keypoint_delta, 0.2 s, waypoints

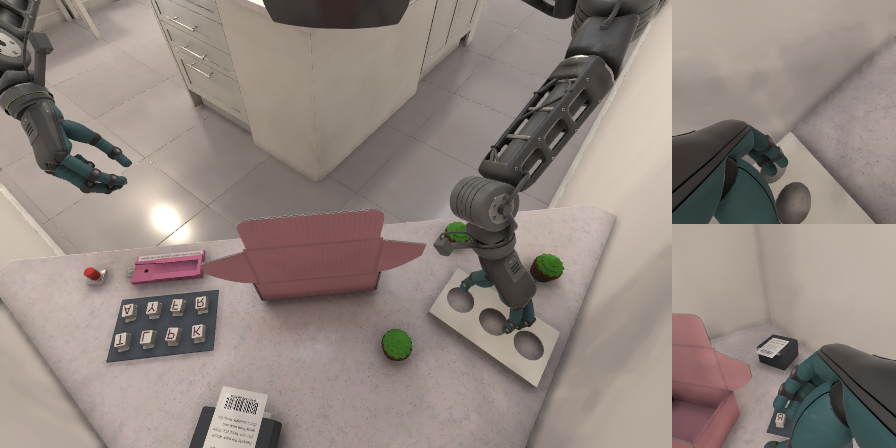R -369 414 384, 62 78 7, 11 0 -99, 30, tips 15 24 124, 24 69 125, 7 69 125, -10 40 66. L 277 585 211, 0 100 1, -66 0 75, 81, tips 15 1 125, 24 -96 126, 7 -95 126, -10 -40 66. Base. Camera 666, 0 83 55, 100 0 0

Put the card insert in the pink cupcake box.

R500500500500500505501500496t500500500m500501500r500500500 L505505498487500509512500492t500512498i500490498m500489499r500500500 B500500500
